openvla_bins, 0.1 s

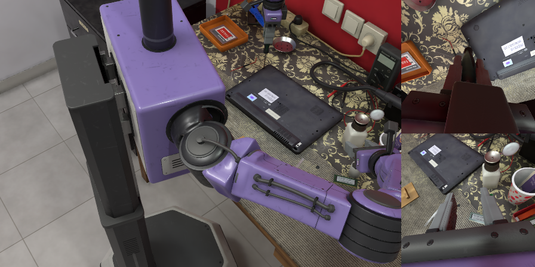R 411 35 1150, -8 -27 96, 99 -9 6, 42. L 223 -320 1461, 0 63 77, 1 77 -63, 23. Base. Camera 1096, -1 -63 -78

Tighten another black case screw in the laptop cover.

128 128 128 128 128 128 113 128 128 128 128 154 160 0 128 128 128
